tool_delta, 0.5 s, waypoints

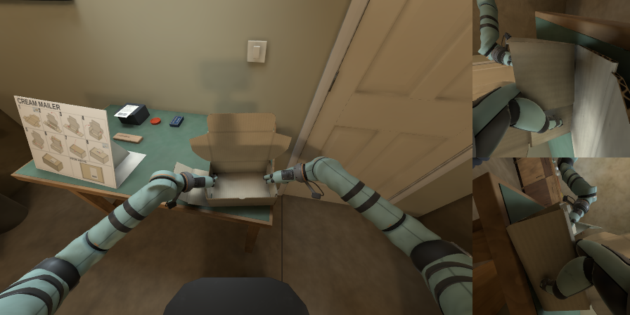R 136 525 345, -25 88 41, -97 -22 -12, 6, tips 10 31 103, 18 49 105, 4 51 104. L -106 519 354, 4 68 73, -100 0 5, 0, tips 13 -36 105, 17 -47 105, 4 -47 106. Base. Head 0 40. Camera 553, 0 74 67, 100 0 0

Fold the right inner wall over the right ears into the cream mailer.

R503504504499499499494t503507499i500496499m500500501 L504502505498490501500t500490496i500507498m500507498 B500500500
